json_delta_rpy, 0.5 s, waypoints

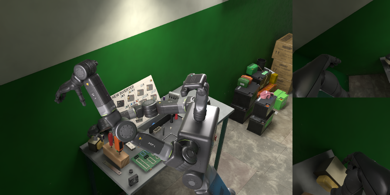R 668 -34 84, 0 -26 -97, 100 -1 0, 52, tips 15 1 124, 15 92 125, 6 44 74, -10 40 66, -21 39 59. L 544 278 642, 0 0 -100, -100 0 0, 96, tips 15 12 123, 21 -106 124, 4 -106 125, -13 -107 122, -28 -104 102. Base. Camera -134 1111 1375, 29 -77 -57, -94 -35 -1

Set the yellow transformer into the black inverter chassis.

{"right": {"position": {"x": -0.2, "y": 0.0, "z": 0.3}, "thumb": {"thumb_x": 0.3, "thumb_y": 0.0, "thumb_z": 0.0}, "index": {"index_x": 0.0, "index_y": 0.1, "index_z": 0.0}, "middle": {"middle_x": 0.0, "middle_y": 0.0, "middle_z": 0.1}, "ring": {"ring_x": -0.2, "ring_y": 0.2, "ring_z": 0.1}, "little": {"little_x": 0.3, "little_y": -0.1, "little_z": 0.3}}, "left": {"position": {"x": -0.1, "y": -0.1, "z": 0.1}, "grip": 0.78, "index": {"index_x": -5.7, "index_y": 0.0, "index_z": 0.0}, "middle": {"middle_x": 1.5, "middle_y": 58.9, "middle_z": -36.9}, "ring": {"ring_x": 1.5, "ring_y": 61.1, "ring_z": -28.3}, "little": {"little_x": 5.6, "little_y": 52.0, "little_z": -5.4}}, "base": {"forward": -0.1, "left": 0.0, "turn_left": 0.0}}
